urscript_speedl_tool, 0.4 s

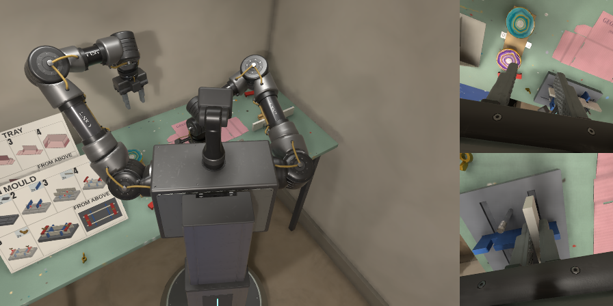R -84 1107 938, 0 100 0, -53 0 85, 10. L -324 856 1001, 0 100 0, 75 0 66, 50. Base. Camera 1197, 3 75 66, 100 -3 0

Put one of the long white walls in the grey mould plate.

speedl(in_tool([-0.001, 0.000, 0.023, 0.00, 0.00, 0.00]), a=5) # right
rq_move(254) # right
speedl(in_tool([0.000, 0.000, 0.000, 0.00, 0.00, 0.00]), a=5) # left
rq_move(139) # left
set_base([0.000, 0.000, 0.000])
